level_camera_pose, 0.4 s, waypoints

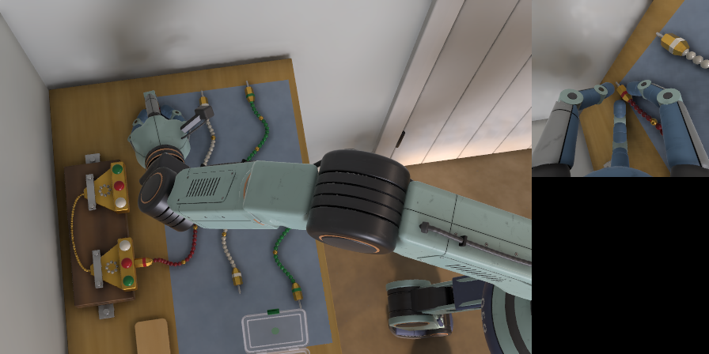R -177 1281 515, -20 59 78, 14 81 -57, 21, tips 0 -18 147, 17 8 146, -16 8 147. Base. Camera 1299, 1 96 30, 100 -1 0
R456820379480559578514581443021t500500500i500500500m500500500 B500500500

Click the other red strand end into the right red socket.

R456822379480559578514581443000t500510496i487494495m513493495
